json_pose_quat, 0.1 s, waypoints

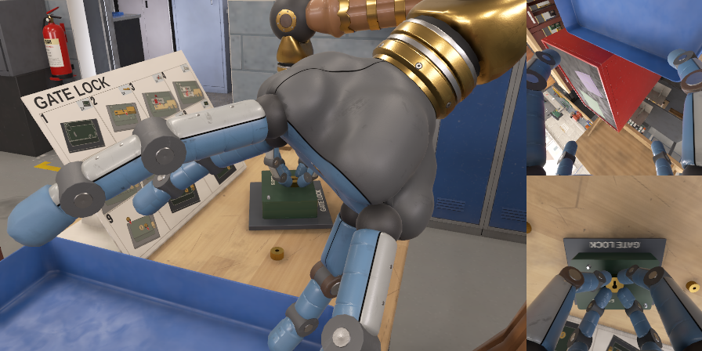R 547 -68 918, 0 0 -100, 62 79 0, 19, tips 0 -19 179, 21 -1 179, 1 20 178, -19 0 178. L 586 482 1089, 69 32 -64, -49 -45 -75, 195, tips 0 110 179, 110 0 179, 0 -110 179, -110 0 179. Base. Camera 517 700 1274, 10 -90 -42, -99 -10 -2
{"right": {"position": [0.547, -0.068, 0.918], "rotation": [0.001, -0.326, -0.945, 0.001], "gripper": 0.019, "thumb": [0.000, -0.019, 0.179], "index": [0.021, -0.001, 0.179], "middle": [0.001, 0.020, 0.178], "ring": [-0.019, 0.000, 0.178]}, "left": {"position": [0.586, 0.482, 1.089], "rotation": [0.331, -0.811, 0.406, -0.262], "gripper": 0.195, "thumb": [0.000, 0.110, 0.179], "index": [0.110, 0.000, 0.179], "middle": [0.000, -0.110, 0.179], "ring": [-0.110, 0.000, 0.179]}, "base": [0.000, 0.000, 0.000]}

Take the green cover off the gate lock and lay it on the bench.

{"right": {"position": [0.547, -0.067, 0.918], "rotation": [0.001, -0.325, -0.946, 0.000], "gripper": 0.000, "thumb": [0.000, 0.005, 0.163], "index": [-0.014, 0.000, 0.155], "middle": [0.000, -0.011, 0.156], "ring": [0.014, 0.000, 0.156]}, "left": {"position": [0.586, 0.482, 1.090]}}
